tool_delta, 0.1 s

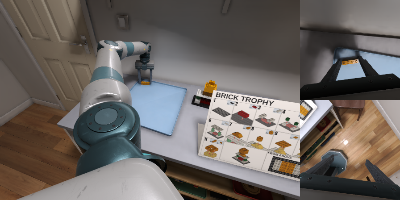R 465 345 -198, 0 100 0, 38 0 -93, 128. L -36 567 860, 0 100 0, 100 0 -7, 70. Base. Head 68 41. Camera 591, 0 66 75, 100 0 0

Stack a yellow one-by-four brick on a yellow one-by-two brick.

R500500500500500500500 L499501500500500500460 B500500500
